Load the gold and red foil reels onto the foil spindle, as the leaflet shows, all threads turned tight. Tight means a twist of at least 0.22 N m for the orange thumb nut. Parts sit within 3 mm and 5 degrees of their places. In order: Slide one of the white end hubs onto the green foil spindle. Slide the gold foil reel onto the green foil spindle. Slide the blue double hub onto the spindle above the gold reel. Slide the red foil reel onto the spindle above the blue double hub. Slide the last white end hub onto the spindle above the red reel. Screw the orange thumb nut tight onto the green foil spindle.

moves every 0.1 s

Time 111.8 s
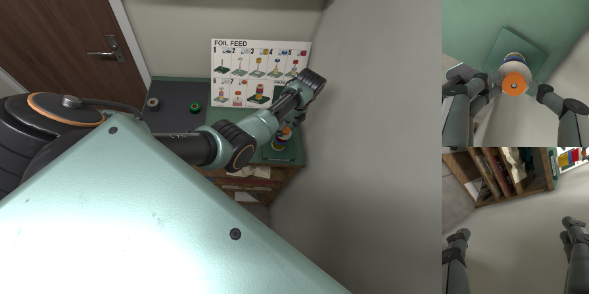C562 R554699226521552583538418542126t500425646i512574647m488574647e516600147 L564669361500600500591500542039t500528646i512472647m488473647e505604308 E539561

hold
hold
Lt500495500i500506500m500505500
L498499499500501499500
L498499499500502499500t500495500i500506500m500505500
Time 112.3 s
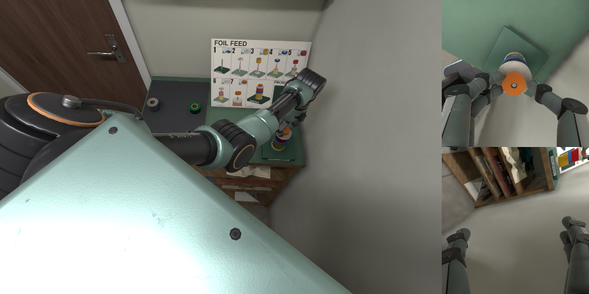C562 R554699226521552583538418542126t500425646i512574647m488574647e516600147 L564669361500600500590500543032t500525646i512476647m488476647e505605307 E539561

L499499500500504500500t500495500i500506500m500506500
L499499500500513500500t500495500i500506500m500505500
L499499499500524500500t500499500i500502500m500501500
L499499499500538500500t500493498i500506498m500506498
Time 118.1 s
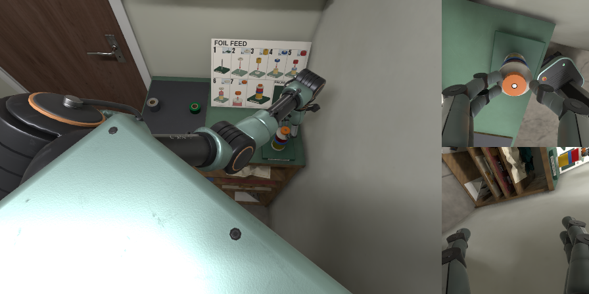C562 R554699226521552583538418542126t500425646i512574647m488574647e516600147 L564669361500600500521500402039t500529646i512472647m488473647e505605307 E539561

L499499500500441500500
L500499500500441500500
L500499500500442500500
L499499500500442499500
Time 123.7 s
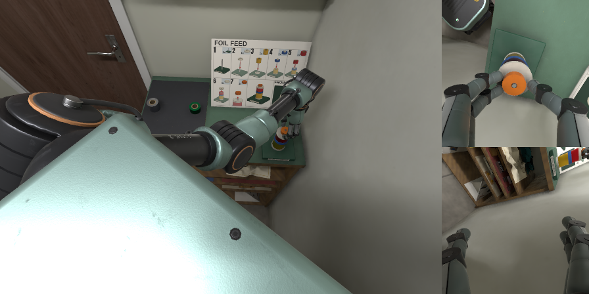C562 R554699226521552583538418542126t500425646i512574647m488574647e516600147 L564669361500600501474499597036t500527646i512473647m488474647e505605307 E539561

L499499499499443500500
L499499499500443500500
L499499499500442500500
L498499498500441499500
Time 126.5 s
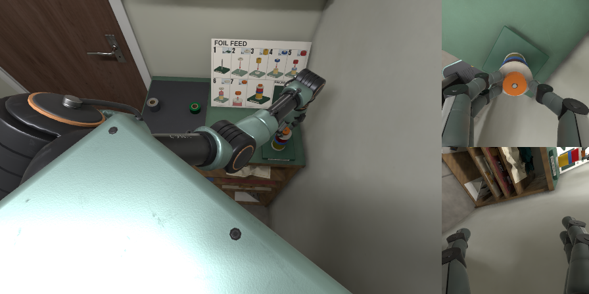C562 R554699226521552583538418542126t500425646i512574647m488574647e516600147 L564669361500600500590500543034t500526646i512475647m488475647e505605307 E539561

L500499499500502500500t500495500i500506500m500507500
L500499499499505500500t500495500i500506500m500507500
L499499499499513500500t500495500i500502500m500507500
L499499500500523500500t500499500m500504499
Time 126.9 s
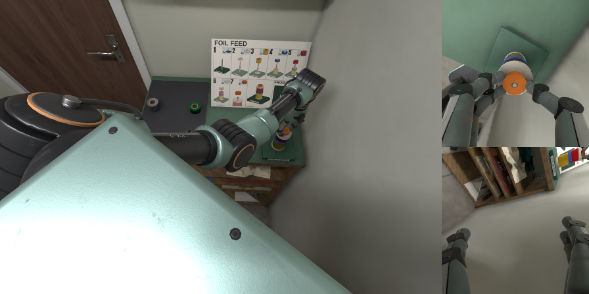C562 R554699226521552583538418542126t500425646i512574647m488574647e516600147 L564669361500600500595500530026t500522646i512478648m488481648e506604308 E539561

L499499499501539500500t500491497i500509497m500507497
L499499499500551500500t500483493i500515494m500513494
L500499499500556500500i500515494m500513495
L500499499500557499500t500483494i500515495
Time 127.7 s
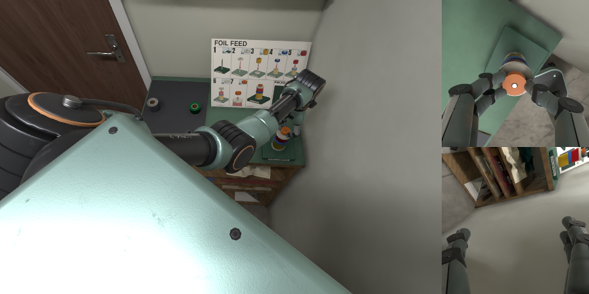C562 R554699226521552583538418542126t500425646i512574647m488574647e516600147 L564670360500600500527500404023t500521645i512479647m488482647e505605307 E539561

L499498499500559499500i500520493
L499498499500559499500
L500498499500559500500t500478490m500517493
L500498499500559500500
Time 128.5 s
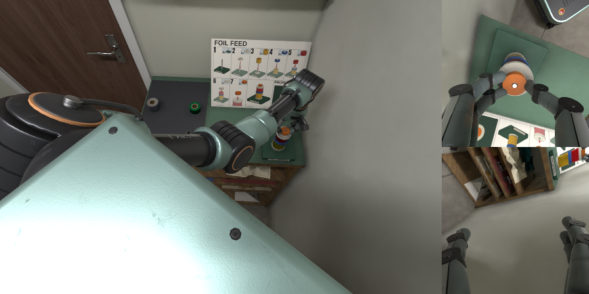C562 R554699226521552583538418542126t500425646i512574647m488574647e516600147 L563670361500600500401500488023t500521645i512480647m488482646e505605307 E539561

L499498499500559500500
L499498499500556500500
L499498499500548500500
L499498499500538500500
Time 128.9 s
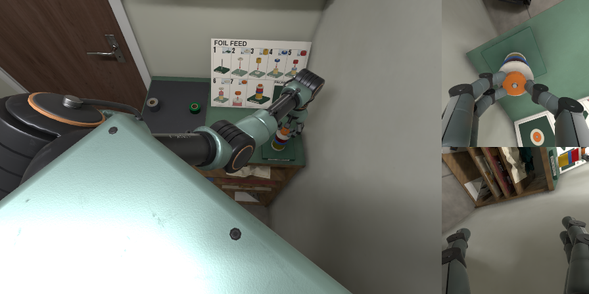C562 R554699226521552583538418542126t500425646i512574647m488574647e515600147 L564670361500600500420500560023t500521645i512480647m488482646e505605307 E539561

L499498499500533500500
L499498499500531500500
L499498499500531500500
L499498499501531500500
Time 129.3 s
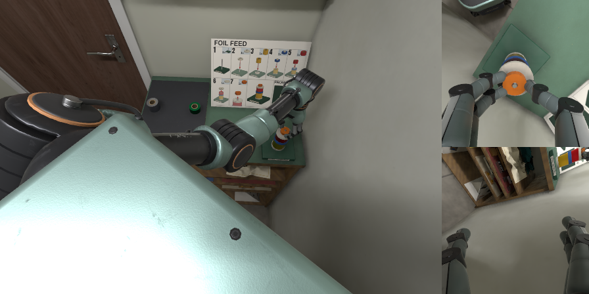C562 R554699226521552583538418542126t500425646i512574647m488574647e515600147 L564670361500600499454501589023t500521645i512480647m488482646e505605308 E539561

L499498499501531500500
L499498499500532500500
L499498499500531500500
L499498499500532500500
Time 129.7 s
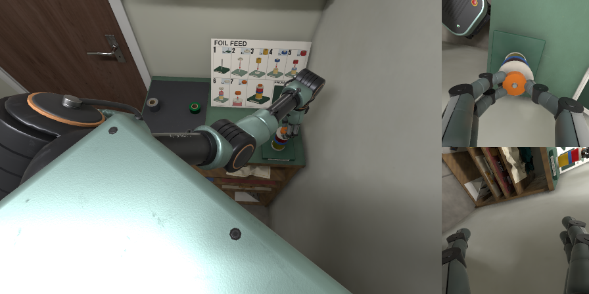C562 R554699226521552583538418542126t500425646i512574647m488574647e515600147 L564670361500600500499500600023t500521645i512480647m488482646e505605308 E539561

L499498499500532500500
L499498500500530500500
L499498500500523500500
L499498500501516500500
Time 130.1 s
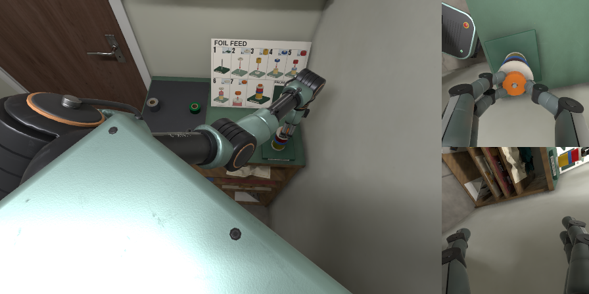C562 R554699226521552583538418542126t500425646i512574647m488574647e516600147 L564670361500600499536501593023t500521645i512479647m488482646e505604308 E539561

L499498500501512499500
L499498500500511499500
L499498500500511500500
L498498500500510500500
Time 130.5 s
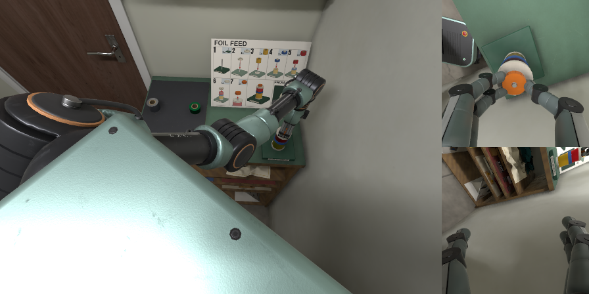C562 R554699226521552583538418542126t500425646i512574647m488574647e515600147 L564670361500600500550500587022t500520645i512479647m488483646e505604308 E539561

L499499499500500500500
hold
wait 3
Lt500479492m500515495
L498499500t500490497i500510497m500507498
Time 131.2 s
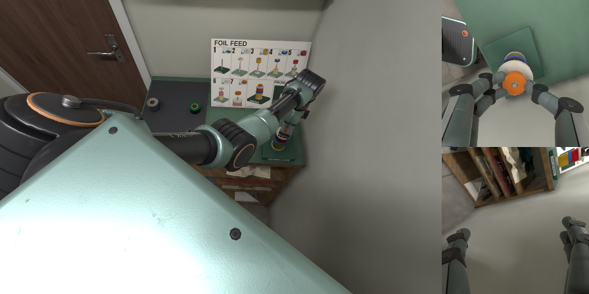C562 R554699226521552583538418542126t500425646i512574647m488574647e516600147 L564670361500600500548500588022t500520645i512479647m488483646e505604308 E539561

L498499500500498500500t500501500i500500501m500499500
L497499500500491500500t500501500i500498500m500498500
L497499501501482500500t500502500i500497500m500497500
L497499501501467500500t500503499i500496499m500497499
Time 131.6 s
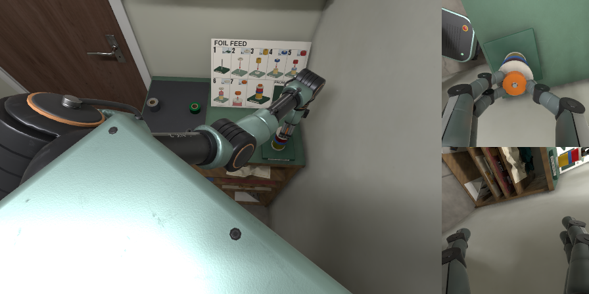C562 R554699226521552583538418542126t500425646i512574647m488574647e516600147 L564670361500600500535500594027t500523645i512477647m488480647e505604308 E539561

L498499500500454500500t500506500i500494500m500493500
L498499499500448499500i500496499m500493499
L499499499500445499500t500503500m500494500
L499499499500446500500t500501500i500500499m500498500
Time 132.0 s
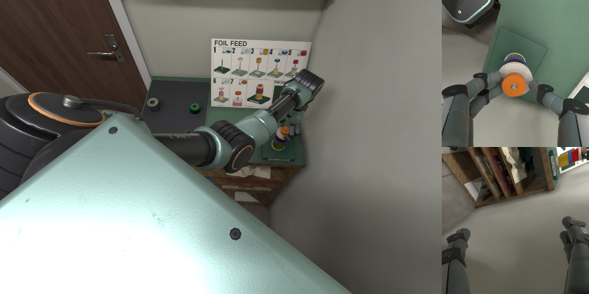C562 R554699226521552583538418542126t500425646i512574647m488574647e516600147 L564670361500600500463500593039t500528645i512472647m488473646e505605307 E539561

L499498499500446500500
L499498499500446500500
L498499499500446500500
L498499499500446500500
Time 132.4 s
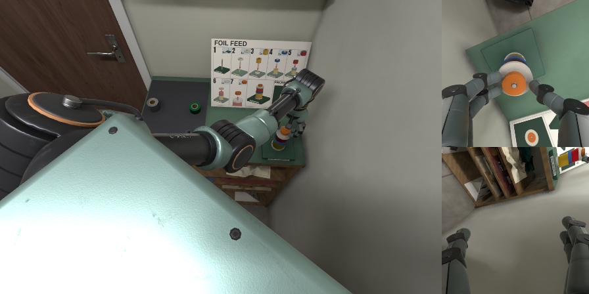C562 R554699226521552583538418542126t500425646i512574647m488574647e516600147 L563670361500600500408500539039t500528645i512473646m488472646e505605308 E539561

L499499499500446499500
L499499499500446499500
L499499498500446500500
L499499498500446500500
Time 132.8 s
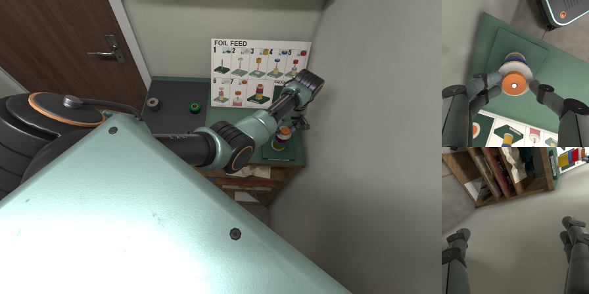C562 R554699226521552583538418542126t500425646i512574647m488574647e516600147 L563670361500600500408500461039t500528645i512473646m488472646e505605307 E539561

L500499499500449500500
L499499499500468500500
hold
hold
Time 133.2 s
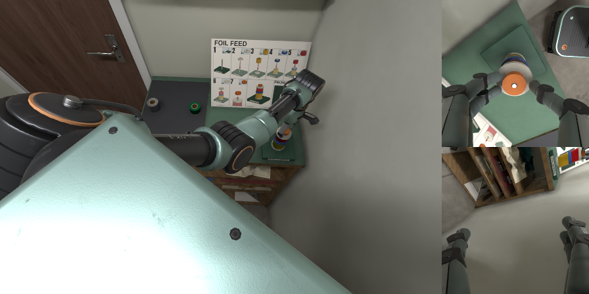C562 R554699226521552583538418542126t500425646i512574647m488574647e516600147 L563670361500600500437500422039t500528645i512473646m488472646e505605307 E539561

L499499500500500499500
hold
L499499499500500500500
L499499499t500497500i500503500m500504500
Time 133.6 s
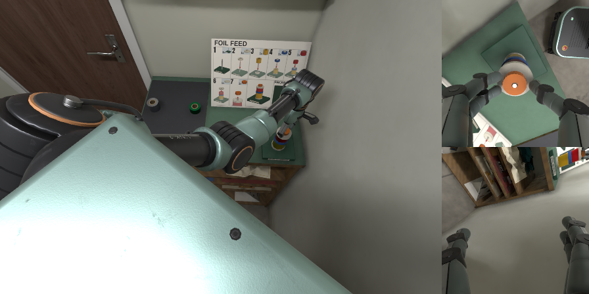C562 R554699226521552583538418542126t500425646i512574647m488574647e516600147 L563670361500600500437500422039t500528645i512473646m488472646e505605307 E539561

Lt500496500i500504500
L499499499500501500500t500496500m500504500
L499499499500502500500t500496500i500504500m500504500
L499499499500504500500t500496500i500504500m500504500
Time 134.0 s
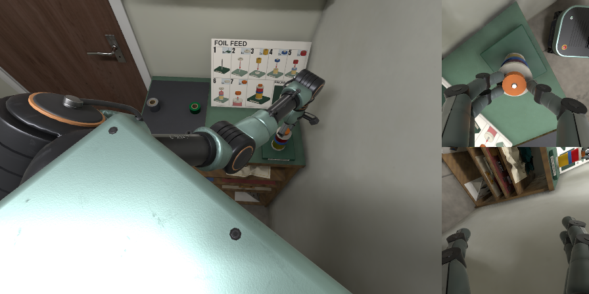C562 R554699226521552583538418542126t500425646i512574647m488574647e516600147 L563670361500600500436500423030t500524645i512477646m488477646e505605307 E539561

L499499499500513500500t500496500i500504500m500504500
L499499499500522500500t500501500i500504500m500499500
L499499500500527500500t500497499i500502499m500503499
L499499500500530500500t500488496i500508497m500509497
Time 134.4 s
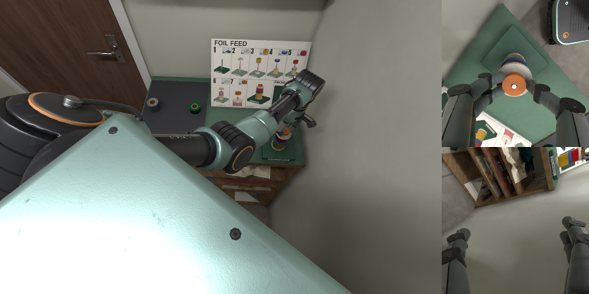C562 R554699226521552583538418542126t500425646i512574647m488574647e516600147 L564670361500600500417500444028t500523645i512479647m488478646e505605307 E539561

L499499500500530500500t500479492i500514495m500515495
L499499499500529500500i500515495
L499498499500530500500t500481492i500516495m500514496
L499498499500529500500t500480491i500517494m500514495
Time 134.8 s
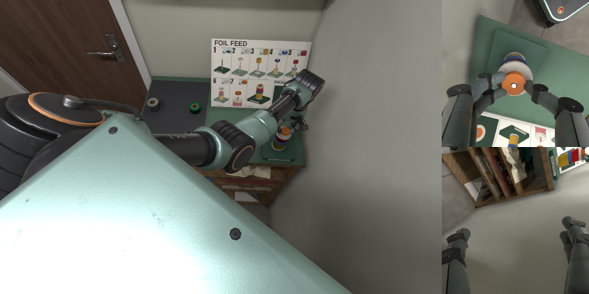C562 R554699226521552583538418542126t500425646i512574647m488574647e516600147 L563670361500600500401500484023t500520645i512479646m488481646e505605307 E539561

L499499499500500500500
hold
hold
hold
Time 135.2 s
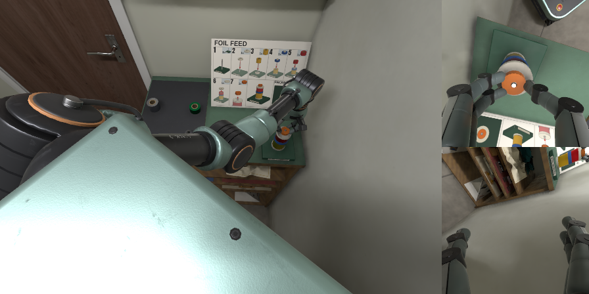C562 R554699226521552583538418542126t500425646i512574647m488574647e516600147 L563670361500600500401500484023t500520644i512479646m488482646e505605307 E539561

hold
L499499499500501500500
L500499499500507500500
L499499499500513500500
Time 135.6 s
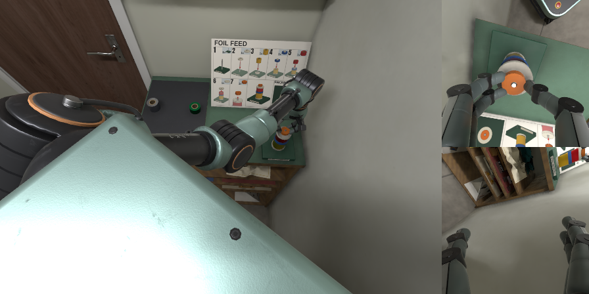C562 R554699226521552583538418542126t500425646i512574647m488574647e516600147 L563670361500600500400500491023t500520644i512479646m488482646e505605307 E539561

L499499498500511500500
hold
L500499498
hold
hold
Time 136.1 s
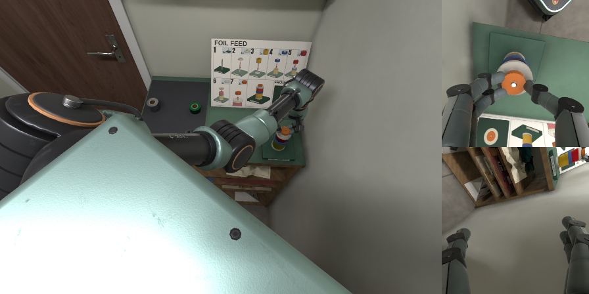C562 R554699226521552583538418542126t500425646i512574647m488574647e516600147 L563670361500600500400500496023t500520644i512478646m488482646e505605307 E539561

Lt500485495i500514496m500510497
Lt500495498i500505499m500503499
Lt500501500i500499500m500499500
L499499498t500502500i500498500m500498500
Lt500503500i500497500m500496500
Lt500503500i500496500m500495500
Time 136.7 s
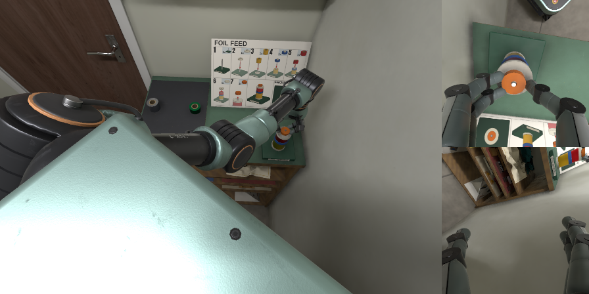C562 R554699226521552583538418542126t500425646i512574647m488574647e516600147 L563670361500600500400500497028t500523645i512476647m488480646e505605307 E539561

Lt500512500i500487500m500485500
Lt500515500i500487500m500480500
Lm500486500
Lm500494500
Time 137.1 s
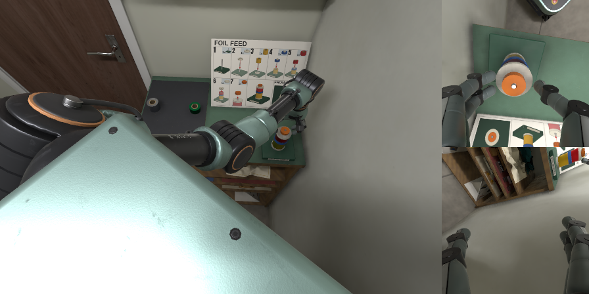C562 R554699226521552583538418542126t500425646i512574647m488574647e516600147 L563670361500600500400500497057t500537645i512464647m488462646e505605308 E539561

hold
hold
hold
hold
L499497499
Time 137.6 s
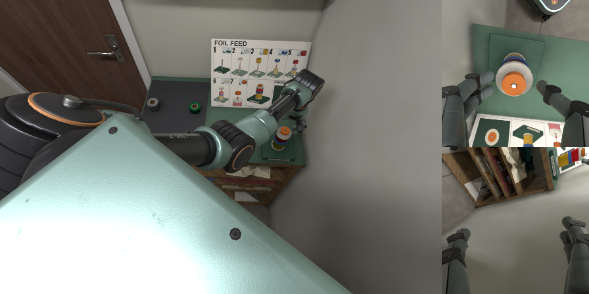C562 R554699226521552583538418542126t500425646i512574647m488574647e516600147 L563670361500600500400500497060t500539645i512462646m488461646e505605308 E539561

L499490499
L498482499
L493475499
L486472497
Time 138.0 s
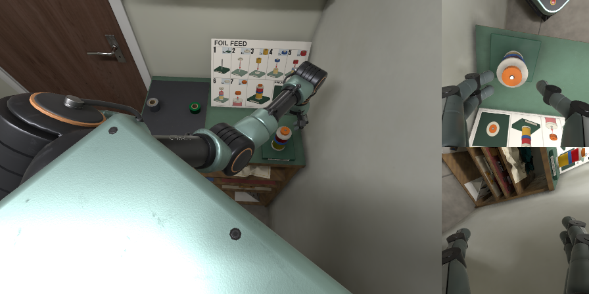C562 R554699226521552583538418542126t500425646i512574647m488574647e516600147 L561662361500600500400500497060t500539645i512462646m488461646e504606306 E539561

L473474494
L461479492
L455489491
L457498491
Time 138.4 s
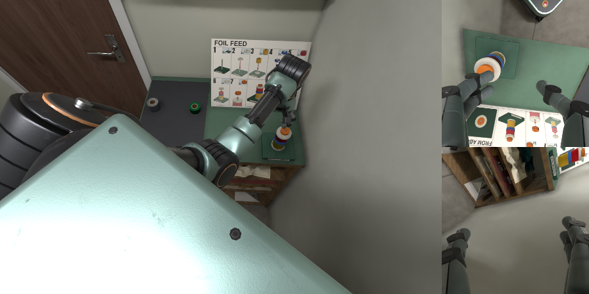C562 R554699226521552583538418542126t500425646i512574647m488574647e516600147 L546655358500600501400500497060t500539645i512462646m488461646e496615301 E539561

L469505494
L481508496
L491506498
L497502499
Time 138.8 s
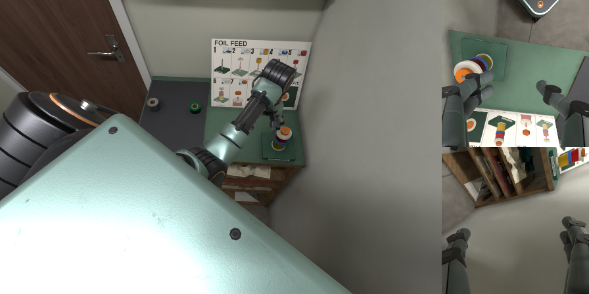C562 R554699226521552583538418542126t500425646i512574647m488574647e516600147 L539657356500600500400500497060t500539645i512462646m488461646e489619298 E539561

hold
hold
hold
hold
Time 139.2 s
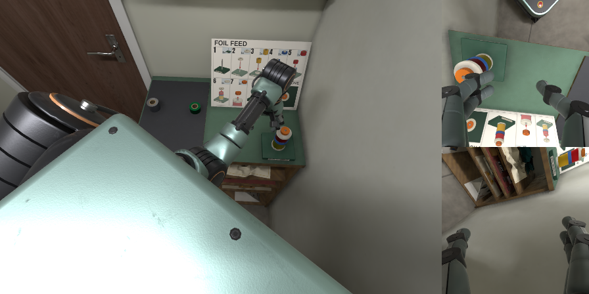C562 R554699226521552583538418542126t500425646i512574647m488574647e516600147 L539657357500600500400500497060t500539645i512462646m488461646e489619298 E539561

hold
hold
hold
hold
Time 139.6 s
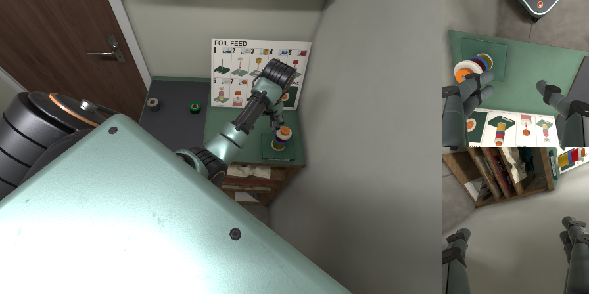C562 R554699226521552583538418542126t500425646i512574647m488574647e516600147 L539657357500600500400500497060t500539645i512462646m488461646e489619298 E539561

done
